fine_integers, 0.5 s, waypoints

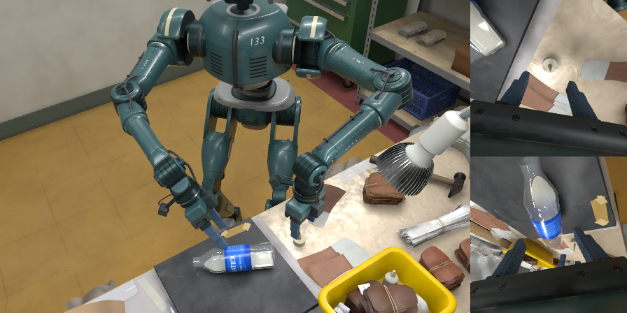R 608 68 868, 13 58 -80, -89 -29 -35, 80. L 514 261 833, 0 0 -100, -89 46 0, 62. Camera 1217 295 1733, -70 -21 -68, -24 97 -5
60835,6805,86792,-21220,13779,2921,8000,51413,26144,83294,16250,-26856,50,6231

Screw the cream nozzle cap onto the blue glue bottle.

61380,7349,85319,-21151,13865,2868,7400,51142,25761,82111,16281,-26927,124,5431
